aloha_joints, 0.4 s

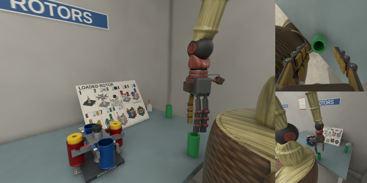R joints -3 -14 46 132 0 16 -67, 290 17 136, 1 0 -100, 94 -34 0, 62. Torso joints 281. Base. Camera -45 396 349, 91 -38 -18, -39 -92 -2
[-0.060, -0.246, 0.796, 2.299, 0.005, 0.285, -1.167, 0.47, 0.281, 0.000, 0.000, 0.000]

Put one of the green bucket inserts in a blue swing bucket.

[-0.080, -0.228, 0.827, 2.293, 0.005, 0.243, -1.146, 0.47, 0.281, 0.000, 0.000, 0.000]
